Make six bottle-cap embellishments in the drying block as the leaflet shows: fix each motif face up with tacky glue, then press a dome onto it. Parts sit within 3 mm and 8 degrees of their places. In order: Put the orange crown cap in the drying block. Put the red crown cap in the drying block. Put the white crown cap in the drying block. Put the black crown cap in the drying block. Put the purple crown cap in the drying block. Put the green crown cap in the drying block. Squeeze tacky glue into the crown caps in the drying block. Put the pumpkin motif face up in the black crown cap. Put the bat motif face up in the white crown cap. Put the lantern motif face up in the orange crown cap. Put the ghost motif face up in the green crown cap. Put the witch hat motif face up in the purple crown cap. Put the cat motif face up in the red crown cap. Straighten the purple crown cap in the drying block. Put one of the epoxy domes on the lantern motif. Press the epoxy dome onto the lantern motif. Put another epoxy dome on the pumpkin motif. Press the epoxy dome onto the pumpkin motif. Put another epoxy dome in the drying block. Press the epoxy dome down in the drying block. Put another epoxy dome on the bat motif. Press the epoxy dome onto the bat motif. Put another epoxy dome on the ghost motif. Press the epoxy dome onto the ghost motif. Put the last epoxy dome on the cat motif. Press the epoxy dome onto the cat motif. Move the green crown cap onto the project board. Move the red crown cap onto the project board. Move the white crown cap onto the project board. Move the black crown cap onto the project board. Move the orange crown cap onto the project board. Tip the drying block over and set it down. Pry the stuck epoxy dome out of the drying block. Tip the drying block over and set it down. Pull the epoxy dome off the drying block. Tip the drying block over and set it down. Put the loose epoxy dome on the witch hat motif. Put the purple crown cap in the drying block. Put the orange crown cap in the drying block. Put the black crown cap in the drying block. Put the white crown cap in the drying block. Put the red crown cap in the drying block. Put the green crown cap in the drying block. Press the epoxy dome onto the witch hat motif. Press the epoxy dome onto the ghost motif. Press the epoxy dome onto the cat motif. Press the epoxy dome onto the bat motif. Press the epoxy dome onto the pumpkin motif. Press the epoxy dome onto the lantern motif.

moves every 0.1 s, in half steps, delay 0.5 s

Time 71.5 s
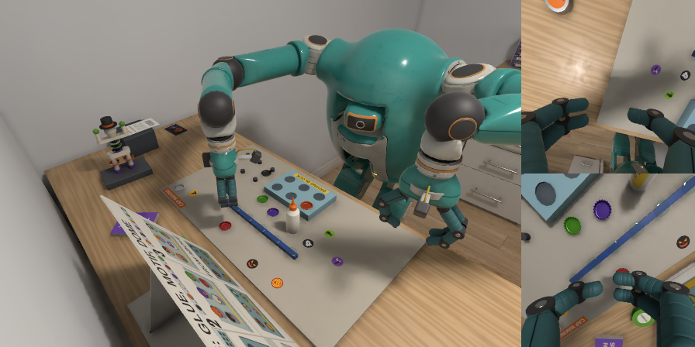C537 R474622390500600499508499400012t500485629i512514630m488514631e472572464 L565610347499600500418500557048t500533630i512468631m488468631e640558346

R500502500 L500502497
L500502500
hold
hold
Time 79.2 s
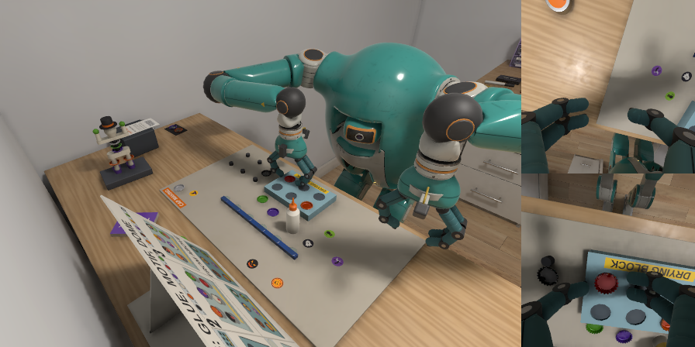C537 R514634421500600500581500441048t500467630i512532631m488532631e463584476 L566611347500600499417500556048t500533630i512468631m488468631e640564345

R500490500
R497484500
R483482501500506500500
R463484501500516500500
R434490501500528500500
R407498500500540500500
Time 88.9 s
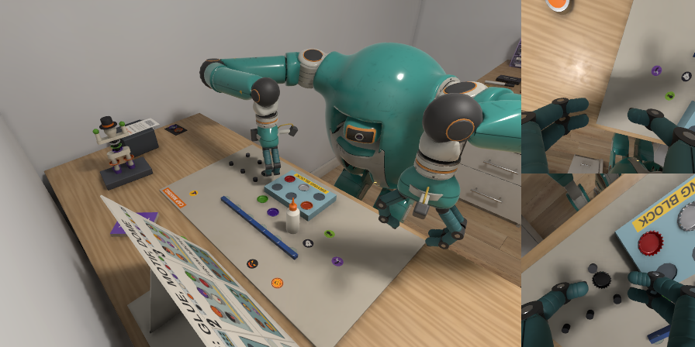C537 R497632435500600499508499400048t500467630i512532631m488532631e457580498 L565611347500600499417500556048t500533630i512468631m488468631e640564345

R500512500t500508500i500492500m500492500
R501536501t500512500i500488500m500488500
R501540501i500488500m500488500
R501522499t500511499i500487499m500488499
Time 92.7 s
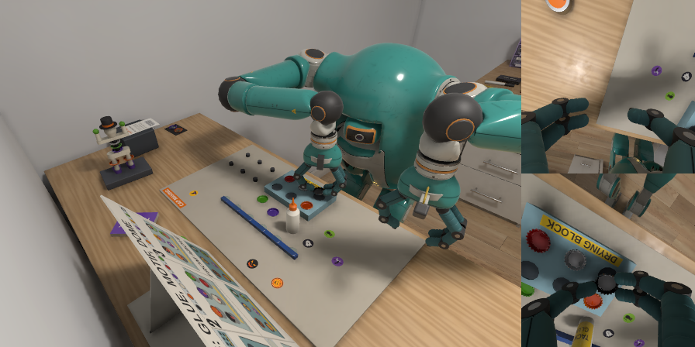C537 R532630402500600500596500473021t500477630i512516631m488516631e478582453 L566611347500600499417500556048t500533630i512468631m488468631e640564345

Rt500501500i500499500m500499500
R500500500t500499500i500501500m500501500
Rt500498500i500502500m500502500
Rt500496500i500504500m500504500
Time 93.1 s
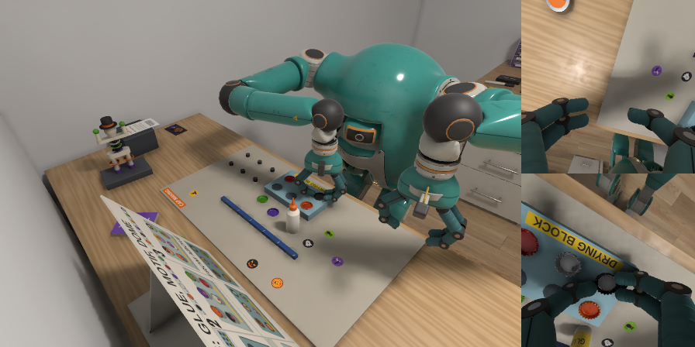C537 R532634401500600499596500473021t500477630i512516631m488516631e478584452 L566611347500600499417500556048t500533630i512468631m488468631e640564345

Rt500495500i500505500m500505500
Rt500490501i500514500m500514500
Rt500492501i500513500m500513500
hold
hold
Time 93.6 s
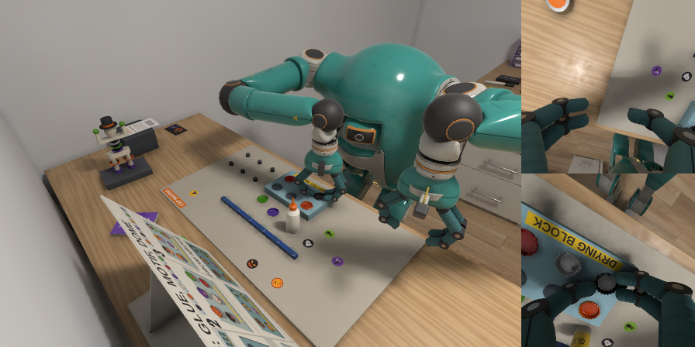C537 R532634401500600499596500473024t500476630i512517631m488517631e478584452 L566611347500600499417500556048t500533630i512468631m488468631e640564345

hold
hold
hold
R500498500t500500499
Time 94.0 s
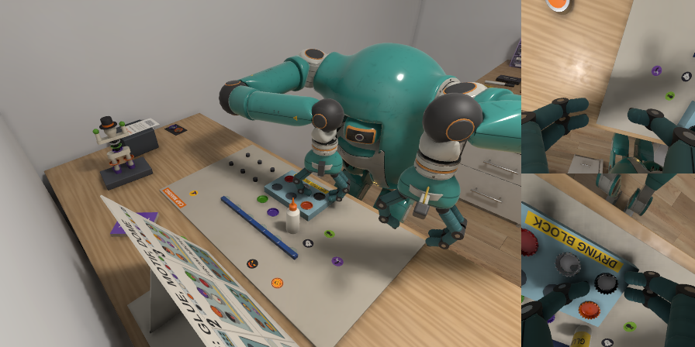C537 R532634401500600499596500473046t500467630i512530631m488531631e478584452 L566611347500600499417500556048t500533630i512468631m488468631e640564345

R500496500
R500484500
R497468503500502500500t500501500
R486450517500508500500
R473440538500518500500
R450446565500534500500
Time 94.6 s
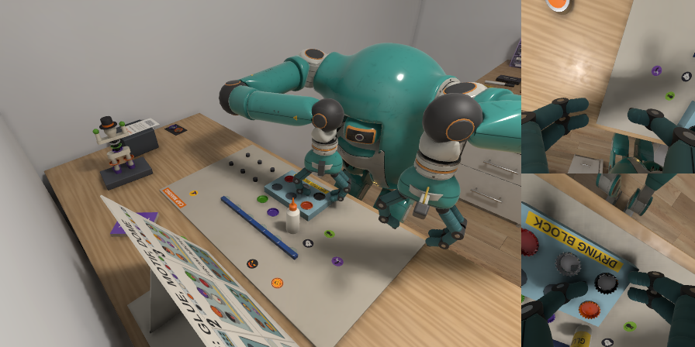C537 R532633401500600499596500473049t500466630i512532631m488532631e478584452 L566611347500600499417500556048t500533630i512468631m488468631e640564345

R429460584501546499500e439476591
R422480580501552499500e445484597
R426496565503556500500e456490591
R436502530503558500500
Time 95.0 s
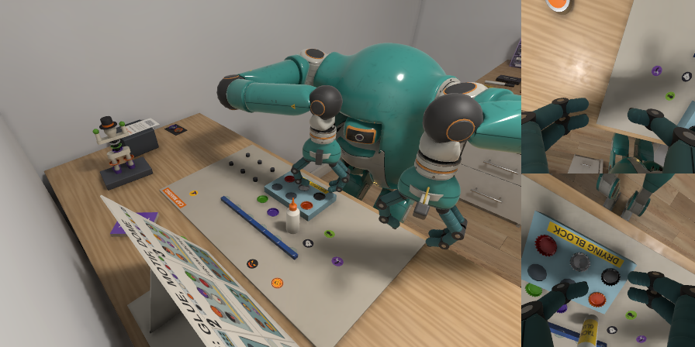C537 R529623406500600499594500466048t500467630i512532631m488532631e475578456 L566611347500600500417500556048t500533630i512468631m488468631e640564345

R446502493503558500500
R456508453501558501500
R466516422500556500500
R477532396500556500500
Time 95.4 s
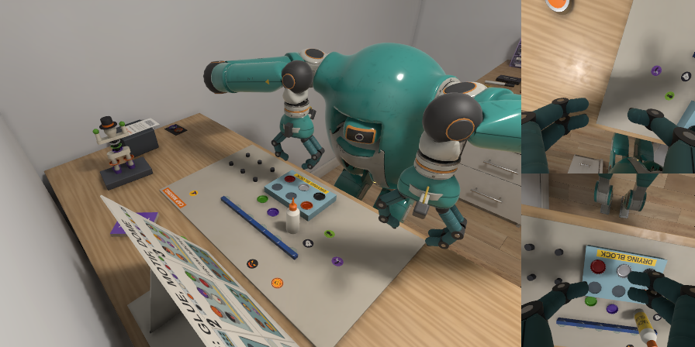C537 R513618422500600499575499434048t500467630i512532631m488532631e463575476 L565611347500600499417500556048t500533630i512468631m488468631e640564345

R484544386500552500500
R490550406499538501500
R494550437499524501500
R499538469
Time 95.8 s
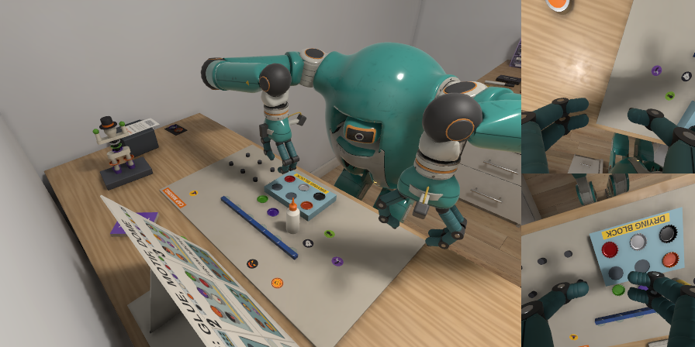C537 R503620414500600500539499408048t500467630i512532631m488532631e463575476 L566611347500600499417500556048t500533630i512468631m488468631e640564345

R501524490499502501500
hold
R500504500
hold
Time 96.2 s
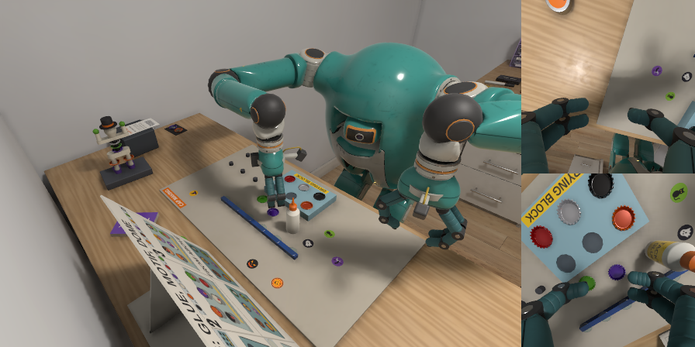C537 R500630394501600500510500400048t500467630i512532631m488532631e470580462 L566611347500600499417500556048t500533630i512468631m488468631e640564345

hold
R501522501t500503500i500496500m500496500
R501542501t500511500i500488500m500488500
R500534503
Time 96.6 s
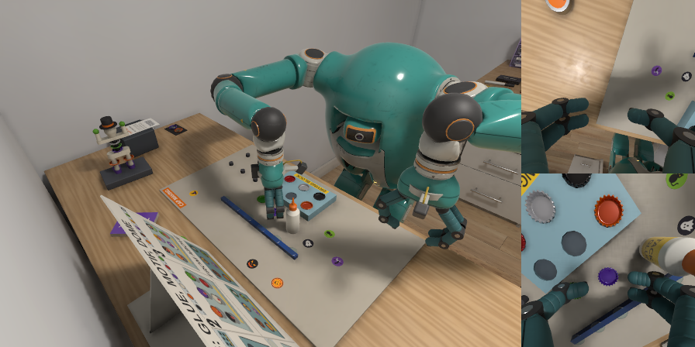C537 R500633393500600500509500400048t500467630i512532631m488532631e471582461 L566611347500600499417500556048t500533630i512468631m488468631e640564345

R500512500t500512500i500487500m500487500
Rt500509500i500494500m500495500
Rt500504500i500495500m500495500
Rt500495499i500499499m500499499
Rt500497498i500497498m500497498
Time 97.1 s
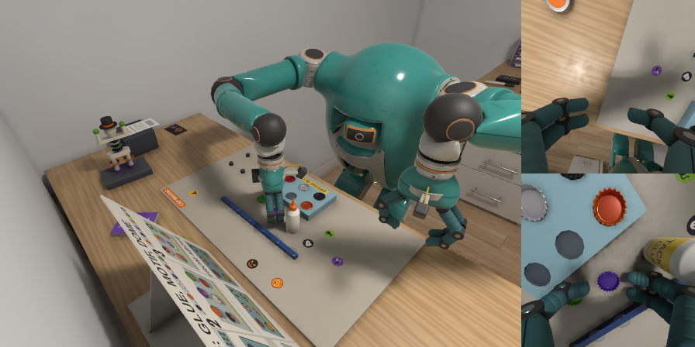C537 R500638393500600500509500400036t500473630i512526631m488526631e471585462 L566611347500600499417500556048t500533630i512468631m488468631e640564345

hold
Rt500503498i500496499m500496499
Rt500503499
hold
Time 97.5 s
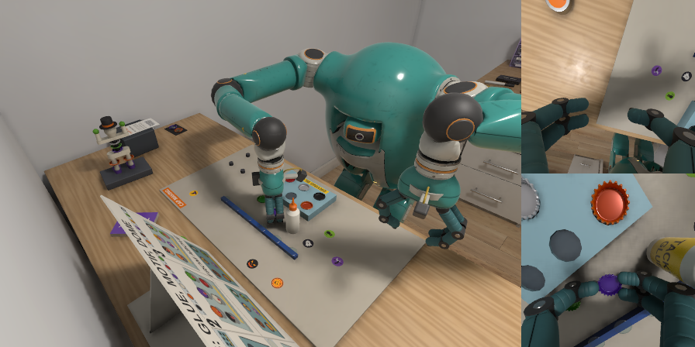C537 R500638393500600499509499400024t500479630i512519631m488520631e471585462 L566611347500600499417500556048t500533630i512468631m488468631e640564345

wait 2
R500486500e499486501
R500468500e499476501
R500446500i500496499m500496499e500468500
R501434501t500503499
R509446508500506500500
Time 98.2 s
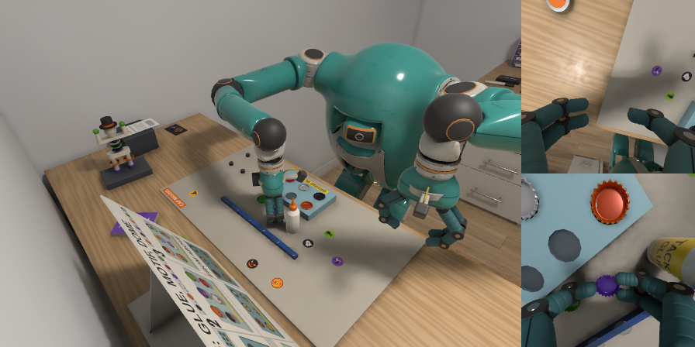C537 R500639393500600500509500400023t500477628i512517630m488517630e471585462 L566611347500600499417500556048t500533630i512468631m488468631e640564345

R522470521500516500500
R541498535500528500500
R554518545501536499500
R547522538501530499500
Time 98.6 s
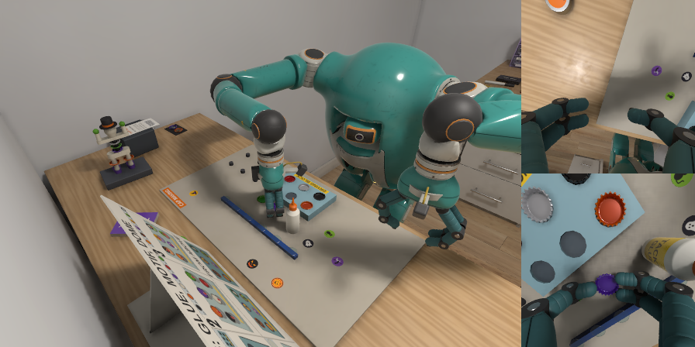C537 R501630393500600499509499400022t500477629i512516630m488516630e471579461 L565611347500600499417500556048t500533630i512468631m488468631e640564345

R532516527500520500500
R515508514500510500500
R504502504501504499500
hold
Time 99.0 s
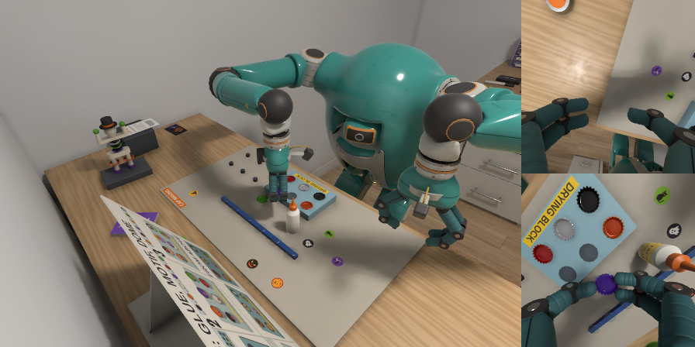C537 R506625397500600499497499400022t500477629i512516630m488516630e470577463 L565611347500600499417500556048t500533630i512468631m488468631e640564345

hold
R498516496500502500500
R498530493500504500500
R500528494
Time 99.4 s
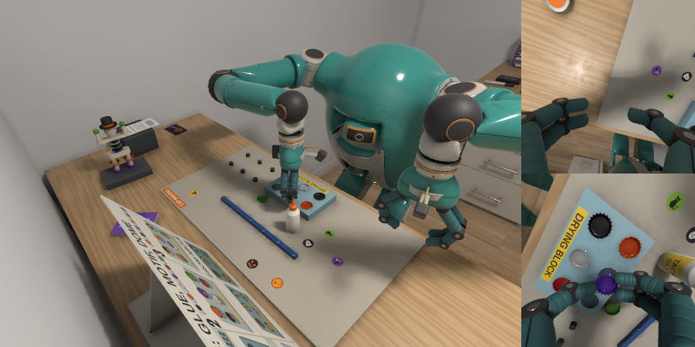C537 R513629404500600499480499402022t500477629i512516630m488516630e469580464 L566611347500600499417500556048t500533630i512468631m488468631e640564345

R500514497
R500506500
hold
Ri500498500m500498500
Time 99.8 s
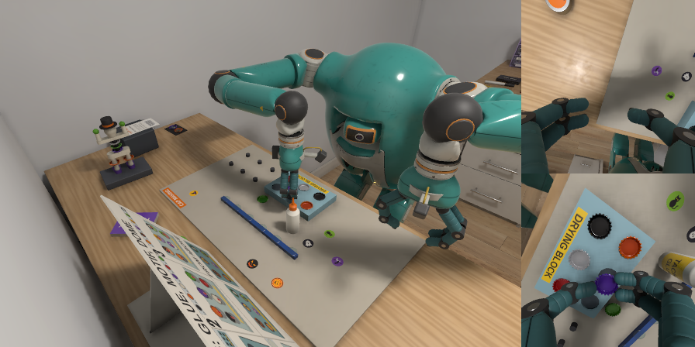C537 R513631403500600500479500402022t500477629i512516630m488516630e469582463 L566611347500600499417500556048t500533630i512468631m488468631e640564345

hold
Rt500503499i500499500m500499500
Rt500501500
Rt500499500i500501500m500501500
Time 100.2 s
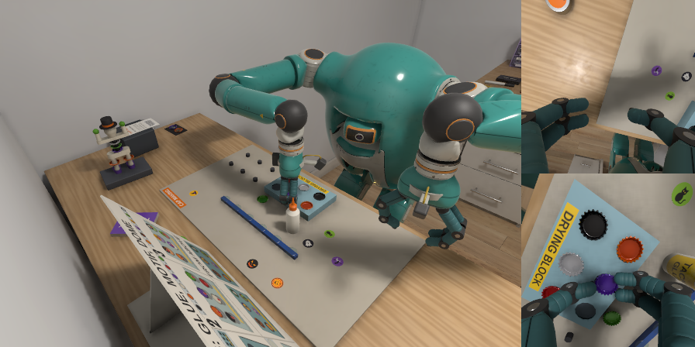C537 R513634403500600499478500402021t500477629i512515630m488516630e469582463 L566611347500600499417500556048t500533630i512468631m488468631e640564345

Rt500498500i500502500m500502500
Rt500496500i500504500m500504500
R500500500t500495500i500505500m500505500
Rt500488502i500514500m500514500
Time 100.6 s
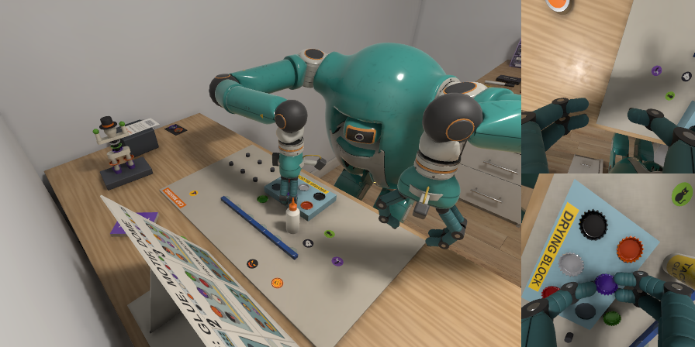C537 R513634403500600499478499402021t500477629i512515630m488516630e469582463 L566611347500600499417500556048t500533630i512468631m488468631e640564345

Rt500488503i500513501
Rt500492502m500510500
hold
Ri500502500
Rt500499501
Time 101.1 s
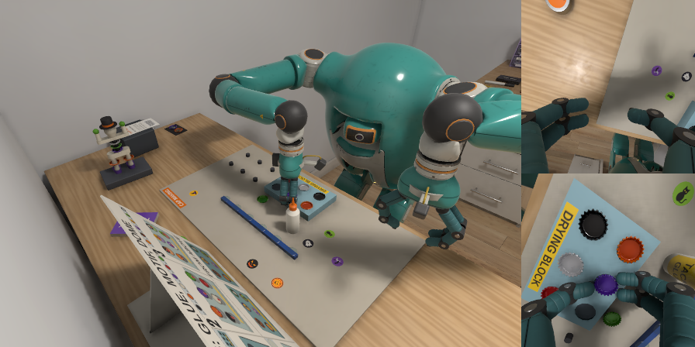C537 R513634403500600500478500402030t500473629i512520630m488520630e469583463 L566611347500600499417500556048t500533630i512468631m488468631e640564345

hold
R500500503
R499496501t500500501
R500480500e503480497
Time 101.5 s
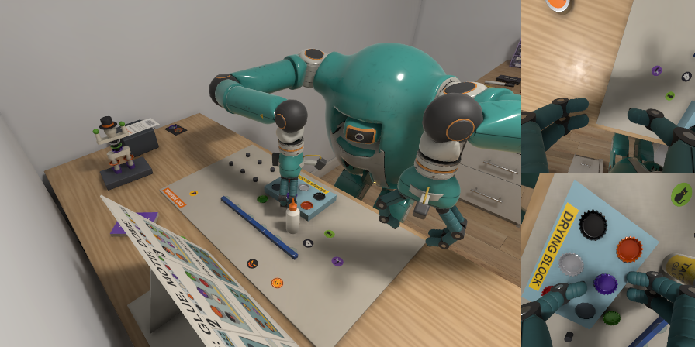C537 R513633403500600500478500402050t500465631i512532631m488532630e470582463 L566611347500600499417500556048t500533630i512468631m488468631e640564345

R497462500500498500500t500502499
R482460502500484500500t500502498
R462474505500462500500t500502498
R437504509500434500500
R418532514500416500500
R427538514500426500500
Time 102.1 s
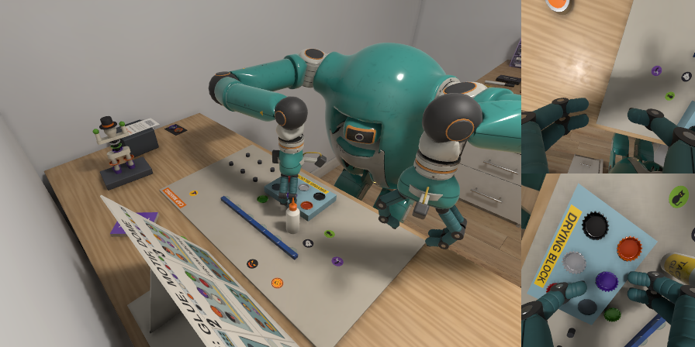C537 R513629403500600500479500402050t500465631i512532631m488532630e470579463 L566611347500600499417500556048t500533630i512468631m488468631e640564345

R449526510500446500500
R475512504499470501500
R492504500
hold
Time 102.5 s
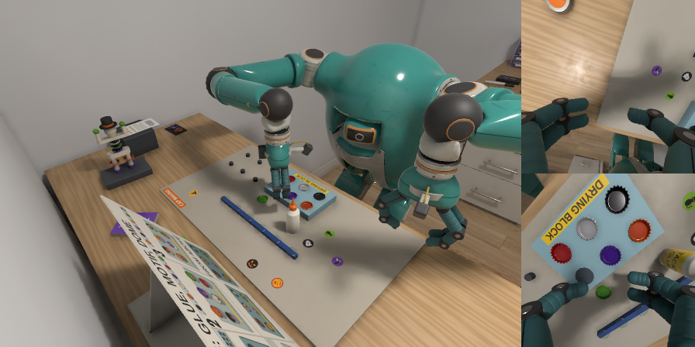C537 R500629405500600500523500403048t500467630i512532631m488532630e465580470 L566611347500600499417500556048t500533630i512468631m488468631e640564345

hold
R503522500t500503500i500496500m500497501
R506542500501500499500t500511500i500488500m500489501
R504534501t500511500i500488500m500488500e500512500
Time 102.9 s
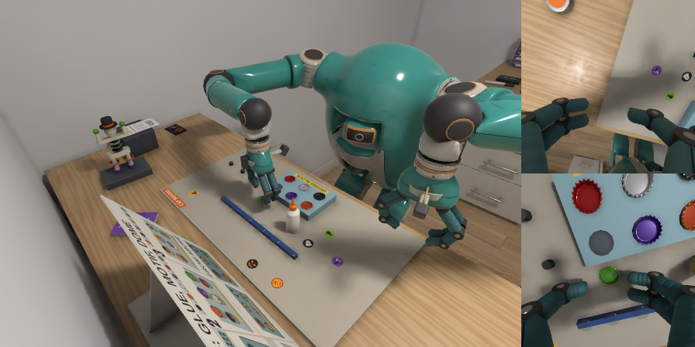C537 R493633406500600500548500412048t500467629i512532631m488532630e463583475 L566611347500600499417500556048t500533630i512468631m488468631e640564345

R501512501t500513500i500488500m500488500
R500504500t500509500i500495500
Rt500504500i500495500m500495500
Rt500495499i500499499m500499499
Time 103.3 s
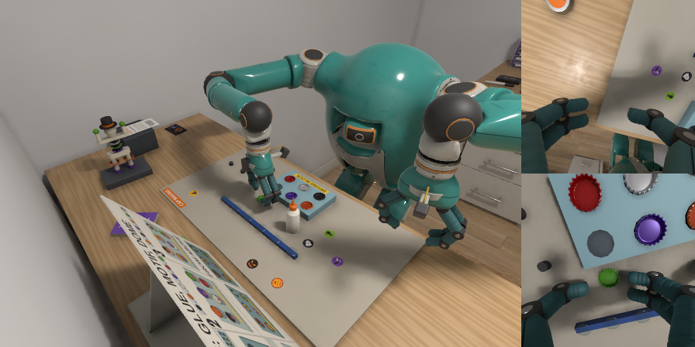C537 R493637406500600500547500412041t500470630i512528631m488529631e464585474 L566611347500600499417500556048t500533630i512468631m488468631e640564345

Rt500497498i500497498m500498498
Ri500498498
Rt500503499i500496500m500496500
hold
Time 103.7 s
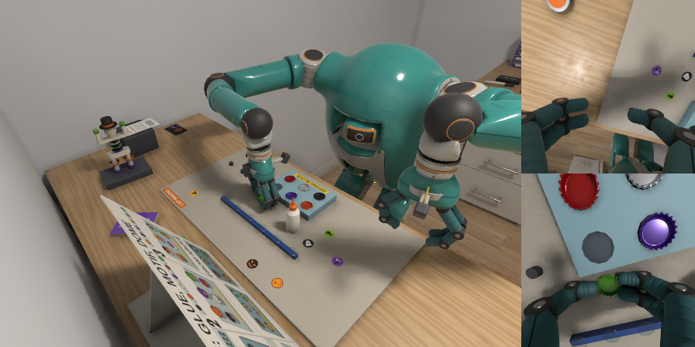C537 R494639406500600500547500412023t500480630i512519631m488520631e464585474 L566611347500600499417500556048t500533630i512468631m488468631e640564345

Ri500497500
Rt500503499i500497499
Rm500497499
hold
hold
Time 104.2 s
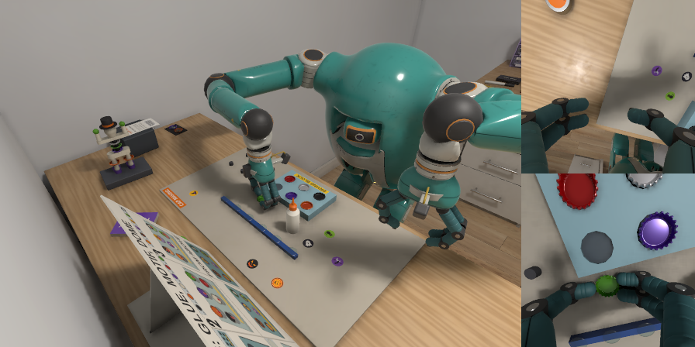C537 R494639406500600500547500412024t500477629i512517630m488518630e464585474 L566611347500600499417500556048t500533630i512468631m488468631e640564345

R499482501
R500462503500504500500
R509452505500516500500
R520456513500532500500
R535472524500556500500
R545490531500572500500
R538500527500562500500
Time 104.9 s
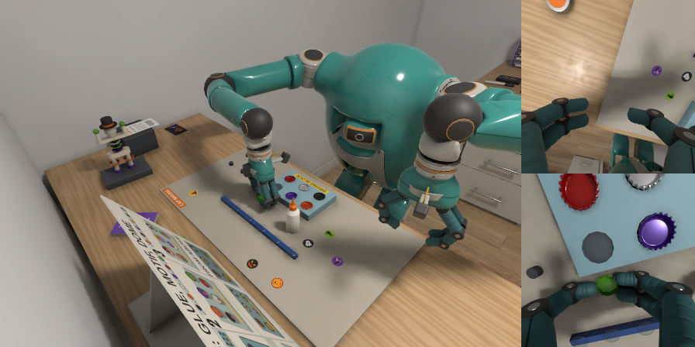C537 R494636406500600500547500412022t500478628i512516630m488517630e464583474 L565611347500600499417500556048t500533630i512468631m488468631e640564345

R526500519500544500500e500492503
R513500509501522499500
R504500501
hold
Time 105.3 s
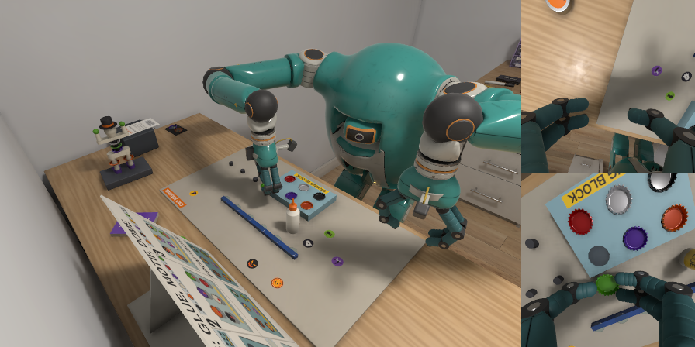C537 R499629410500600500517500401022t500478629i512516630m488517630e463580475 L566611347500600499417500556048t500533630i512468631m488468631e640564345

hold
R500516497501508501500
R498530496501514501500
R500526497
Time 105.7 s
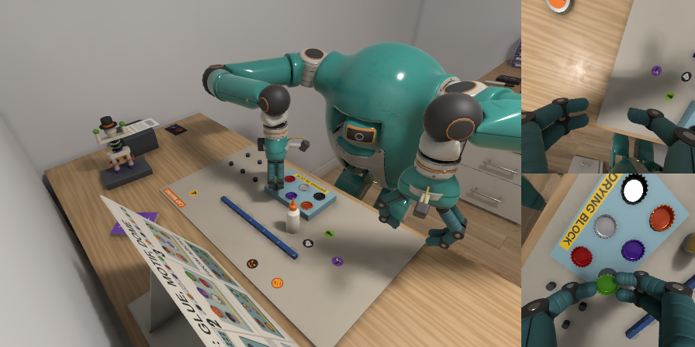C537 R504629414500600500489500401022t500478629i512516630m488517630e463579476 L566611347500600499417500556048t500533630i512468631m488468631e640563345

R500512500
R500504500499500501500
hold
hold
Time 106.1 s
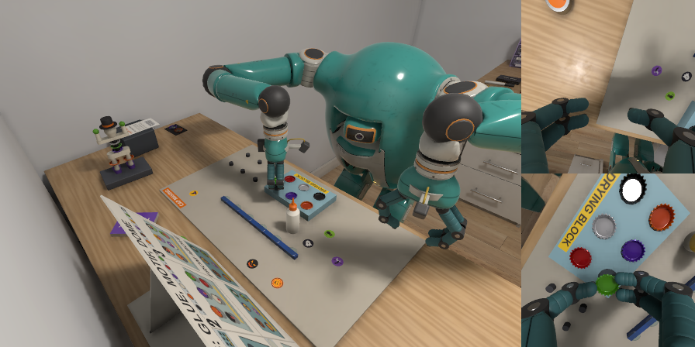C537 R504631413500600500485501401022t500478629i512516630m488517630e463581475 L566611347500600499417500556048t500533630i512468631m488468631e640563345

Rt500502500 L490502505504490504500t500502502i500495506m500495506
Rt500501500i500499500m500499500 L478504512510474512500t500505506
Rt500499500i500501500m500501500 L460510525518454522500i500496505m500496505
R500498500t500498499i500503500m500503500 L444514533524436528500t500503504
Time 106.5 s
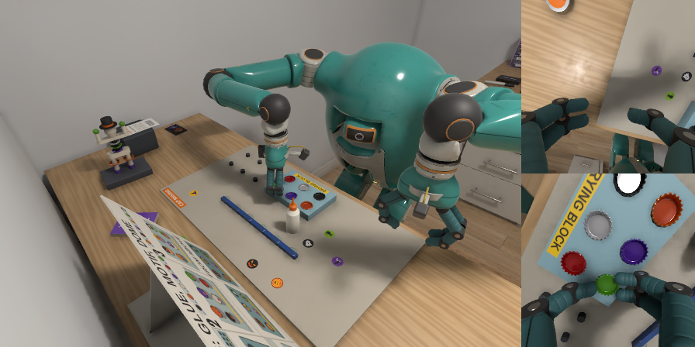C537 R504634413500600500483500401022t500478629i512516630m488517630e463582475 L566611347500600499417500556048t500533630i512468631m488468631e640563345

Rt500496500i500504500m500504500 L436514539533426529500
R500496500t500492501i500511500m500510500 L432516540542426528500
R500484500t500490501i500514500m500513500 L431516542549426527500
R499468501t500493501 L431516542553428522500
